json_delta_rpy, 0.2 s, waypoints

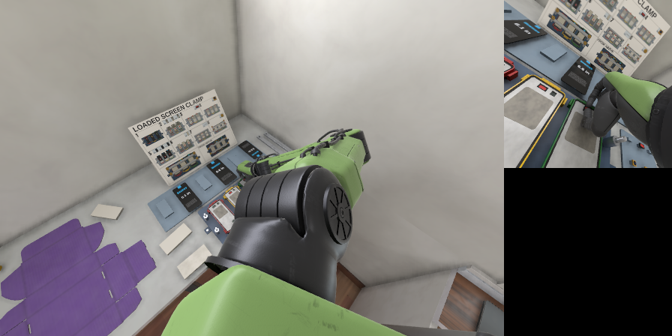R 294 -518 24, 6 -3 -100, 90 -43 7, 0, tips 18 35 106, 19 54 108, 7 45 65, -10 42 57. Base. Head -68 53. Camera 78 -70 763, 23 -56 -79, -93 -37 0

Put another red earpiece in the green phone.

{"arm": {"position": {"x": -1.5, "y": 0.9, "z": -0.6}, "rotation": {"roll": 0.1, "pitch": 0.1, "yaw": 0.0}, "thumb": {"thumb_x": 0.5, "thumb_y": 3.6, "thumb_z": -1.9}, "index": {"index_x": 0.0, "index_y": -3.0, "index_z": -1.9}, "middle": {"middle_x": 0.0, "middle_y": 0.1, "middle_z": 0.0}, "ring": {"ring_x": 0.0, "ring_y": -0.8, "ring_z": 0.7}}, "head": {"pan": 0.1, "tilt": 0.0}}
